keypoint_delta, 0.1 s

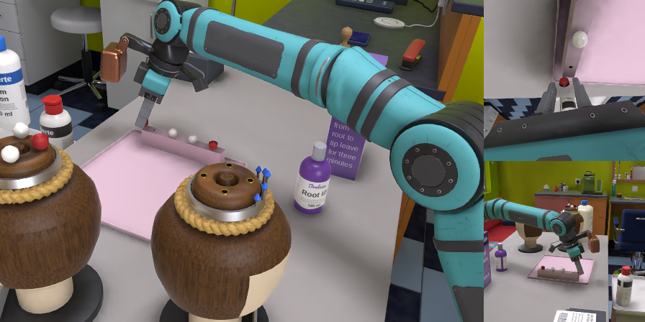R -170 489 907, -34 94 2, -5 0 -100, 32. Camera 549, 5 54 84, 100 -8 0

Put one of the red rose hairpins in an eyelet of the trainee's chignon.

R500502499
